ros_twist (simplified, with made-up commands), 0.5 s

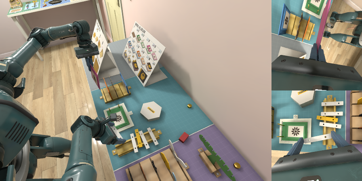R 434 -106 80, 49 9 -87, 20 -98 1, 94. L 425 244 207, -12 -26 -96, -98 -11 16, 2. Base. Camera 434 -433 711, 22 62 -75, 91 -40 -7

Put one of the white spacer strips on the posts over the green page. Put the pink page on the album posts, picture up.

right_twist: {linear: {x: 0.022, y: 0.082, z: 0.001}, angular: {x: 0.00, y: 0.01, z: 0.71}}
right_gripper: {position: 0.091}
left_twist: {linear: {x: -0.017, y: -0.026, z: 0.006}, angular: {x: -0.23, y: 0.57, z: 0.38}}
left_gripper: {position: 0.000}
cmd_vel: {linear: {x: 0.000, y: 0.000}, angular: {z: 0.000}}
